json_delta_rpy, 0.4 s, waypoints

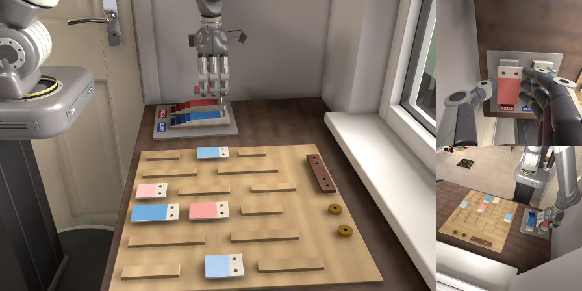R 477 269 95, 0 -1 -100, 12 -99 1, 47, tips 0 -36 175, 30 34 178, 0 34 178, -30 34 178. Camera 549 -877 548, -5 86 -50, 100 4 -2

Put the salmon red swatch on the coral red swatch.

{"arm": {"position": {"x": -0.1, "y": 0.6, "z": -8.1}, "rotation": {"roll": -0.4, "pitch": -0.2, "yaw": 1.5}, "grip": 0.21, "thumb": {"thumb_x": 0.0, "thumb_y": 3.7, "thumb_z": -0.7}, "index": {"index_x": 0.0, "index_y": -1.5, "index_z": -0.5}, "middle": {"middle_x": 0.0, "middle_y": -2.5, "middle_z": -0.9}, "ring": {"ring_x": 0.0, "ring_y": -2.1, "ring_z": -0.9}}}
